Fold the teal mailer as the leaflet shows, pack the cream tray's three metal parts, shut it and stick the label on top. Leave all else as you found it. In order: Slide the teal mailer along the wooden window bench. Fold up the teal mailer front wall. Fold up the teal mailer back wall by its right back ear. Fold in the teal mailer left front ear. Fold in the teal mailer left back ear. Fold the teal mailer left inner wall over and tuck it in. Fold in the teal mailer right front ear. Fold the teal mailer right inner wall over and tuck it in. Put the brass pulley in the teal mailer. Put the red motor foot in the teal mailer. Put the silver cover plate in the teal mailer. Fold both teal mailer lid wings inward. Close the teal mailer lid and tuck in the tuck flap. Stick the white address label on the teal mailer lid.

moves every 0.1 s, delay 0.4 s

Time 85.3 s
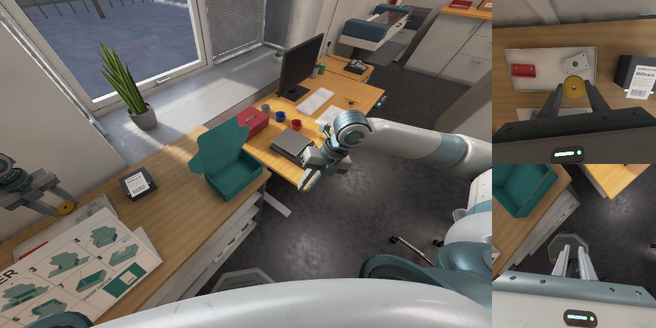C552 R550637326482598494598517492022e642579303 L336655317499600500560501580054e332565235 E491552

L571491513500502499500
L570492513
L570492513500502499500e514515543
L571493512e516515545
L571495510500502500500e519515548
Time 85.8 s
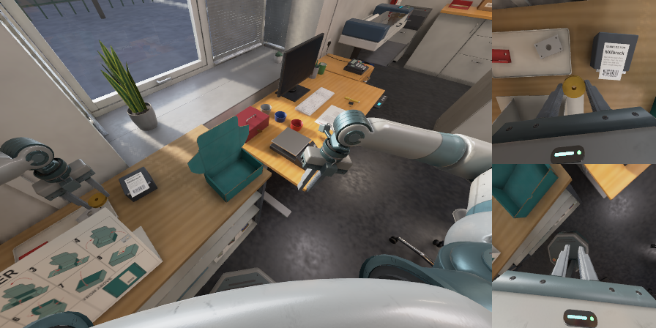C552 R550637326482598494598517492022e642579303 L367652324499600500562501578054e335570246 E491552

L572498508500502500500e522516549
L572501506500503500500
L571503504500503500500
L571506501500503499500
L571508499500504499500
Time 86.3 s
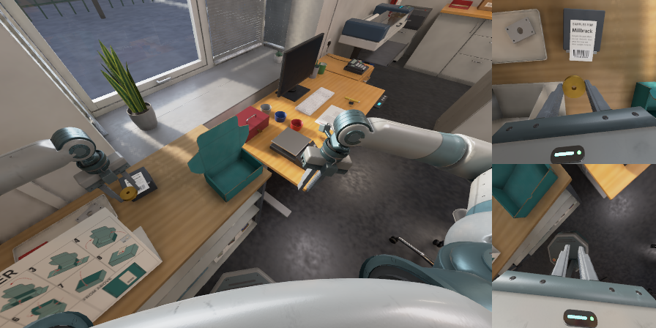C552 R550637326482598494598517492022e642579303 L393650328500600500564500577054e341576264 E491552

L571508500
L571509501500504499500e544520548
L571509506
L569510511500503500500
L566510520501503500500
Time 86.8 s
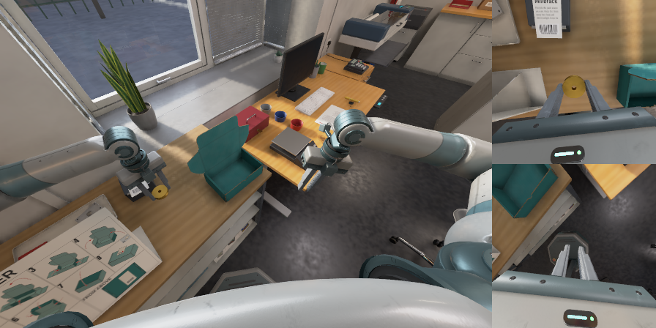C552 R550637326482598494598517492022e642579303 L421652330500600500567501574054e354584283 E491552

L563510528
L559511536
L555511541
L552511545501501499500e558504534
L550510547e559501531
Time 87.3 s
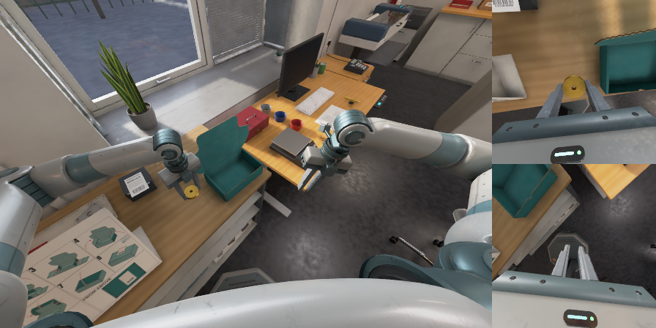C552 R550637326482598494598517492022e641579303 L449657334500600500570501571054e374592301 E491552

L550510548e561499529
L549510547501501499500
L545510544
L539508538
L526505526
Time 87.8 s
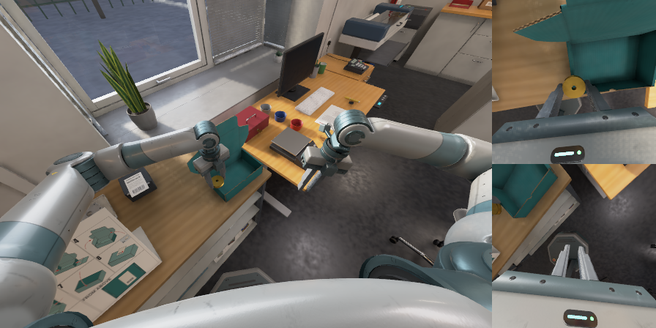C552 R550637326482598494598517492022e641579302 L471662352500600499571501570054e398595315 E491552

hold
hold
L499498501
hold
hold
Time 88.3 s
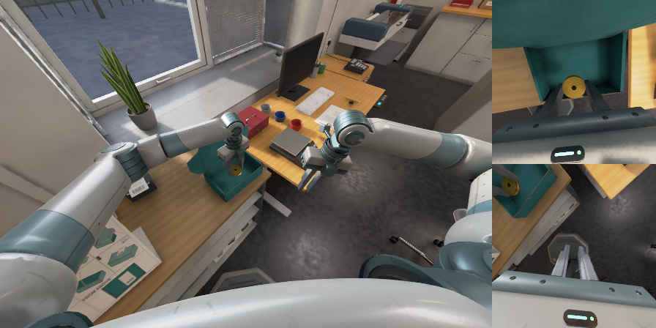C552 R549638326482598494598517492022e641579302 L487666367500600499572501570054e416595321 E491552

L500513499500500501500
L500527498
L500542497
L499546497e510521492
L499542497501501500500e510518493
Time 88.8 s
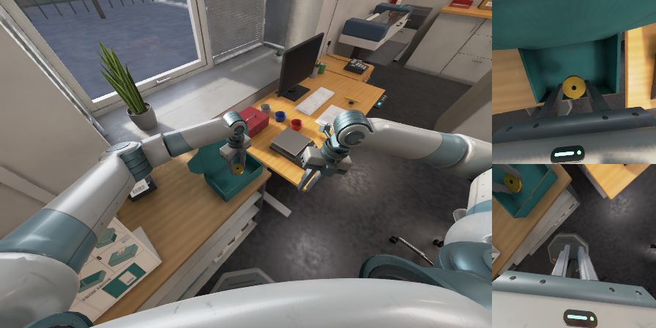C552 R549638326482598494598517492022e641579302 L488666368500600500572500570054e417595321 E491552

L499534497e508514494
L499526498
L499520498
L499512498
L499506498500500500510
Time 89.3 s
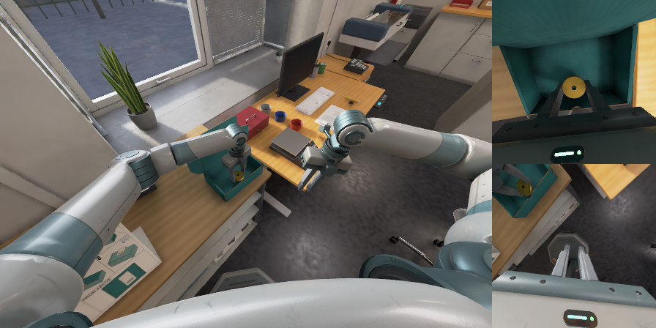C552 R549637326482598494598517492022e641579302 L488683367499600500572501569054e420603318 E491552

L499501499
hold
hold
hold
hold
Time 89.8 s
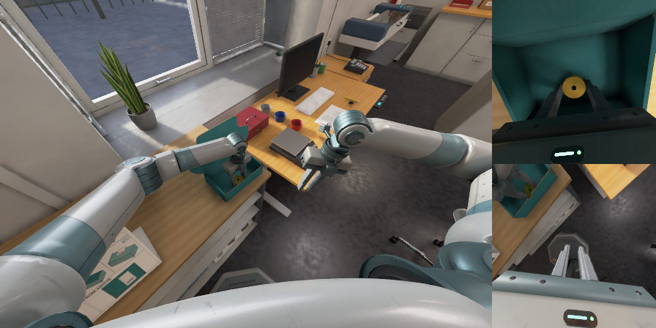C552 R549638326482598494598517492022e641579303 L488690367499600500572500569064e421605317 E491552

hold
hold
L499499498
L498499498
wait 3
L500483499
L500466499
L500447500
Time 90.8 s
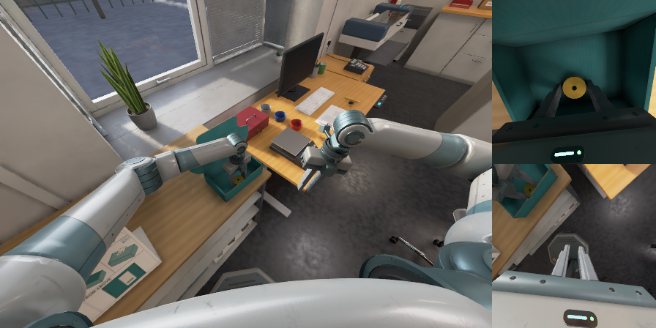C552 R549638326482598494598517492022e641579303 L488690367499600500572500569064e421605317 E491552

L499437498500500499500e486471512
L493435492500499499500e479470510
L485439484500498499503
L472455472499497500500
L460472462499496500503
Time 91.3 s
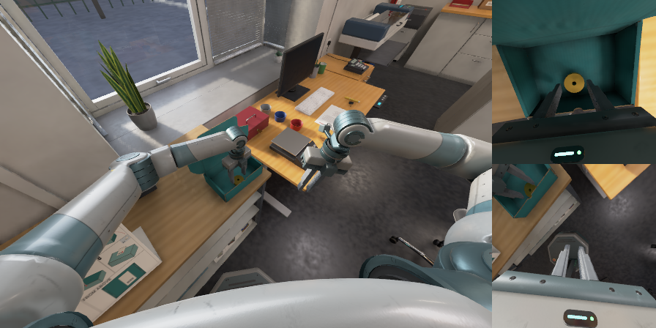C552 R549638326482598494598517492022e641579303 L488677367500600500572500569064e418600319 E491552

L452485454499495500500
L449491450499494500500
L448494449499494500500e442501471
L448494449499494500503
L446495451499493500500
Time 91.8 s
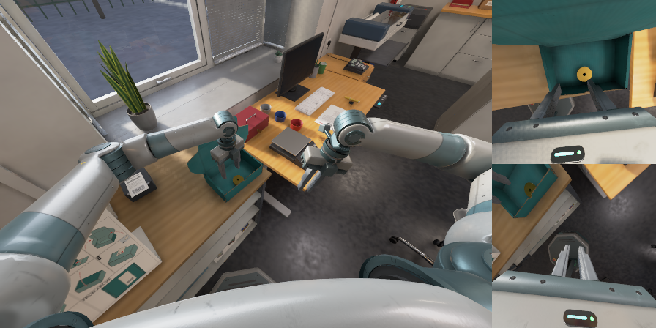C552 R549637326482598494598517492022e641579303 L477659357500600501569499572068e401594317 E491552

L443494454499491500500
L439493461499487500500
L436492468499484500500
L435492478499480500500
L436492486499478501500e455485458
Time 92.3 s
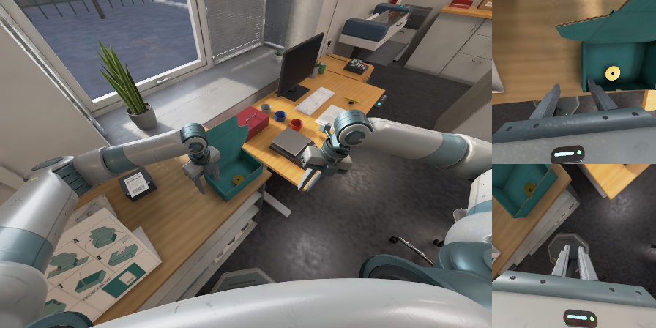C552 R550637326482598494598517492022e641579303 L456657338501600501562499578071e378594303 E491552

L438491493499476501500e460482461
L439491496499475501500
L439491499500475500500
L439492499500475500500
L438492497500475500500
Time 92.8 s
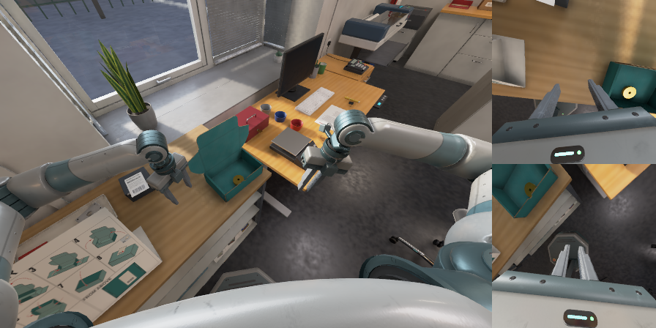C552 R550637326482598494598517492022e642579303 L431654329500600500539500592071e358589286 E491552

L436492495500476500500
L434494491500477500500
L432496486500479501500
L432499480500482501500
L433502477500484501500e480477452
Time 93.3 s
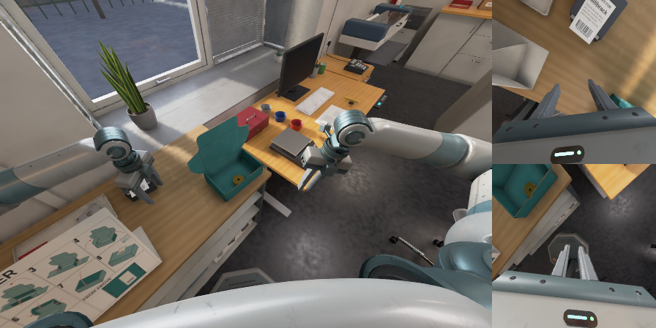C552 R550637326482598494598517492022e642579303 L403650329501600500501500600071e345582269 E491552

L434503474500486500500
L435505472500488500500
L436505470500488500500
L436505470500489501500
L436505470500488501500
